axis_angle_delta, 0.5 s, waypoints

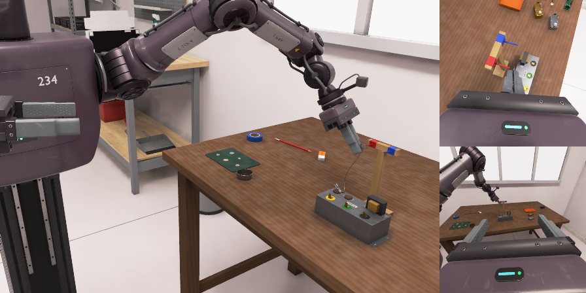R 367 -4 377, 29 95 -7, 95 -29 10, 110. L 432 668 186, 57 14 -81, 19 -98 -3, 2. Camera 916 -171 555, -72 58 -38, 63 78 2

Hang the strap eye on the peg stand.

right position: 0.0 0.1 0.0; rotation: 0.54 -0.83 0.11 0.1
left position: 0.0 1.2 -0.2; gripper: 0.0
